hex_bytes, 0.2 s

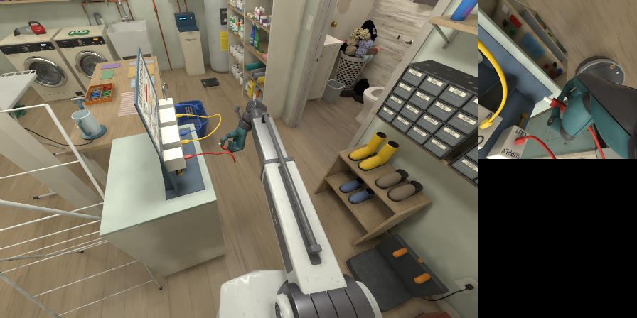R -79 602 596, -85 20 -49, 22 98 2, 0, tips 18 36 104, 19 59 104, 7 33 70, -8 29 64, -17 31 56. Base. Head 0 49. Camera 1682, 0 75 66, 100 0 0

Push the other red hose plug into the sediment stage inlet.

8446FB7E572973068EFF0800800800800800800800800800800800800800800800800800800800800
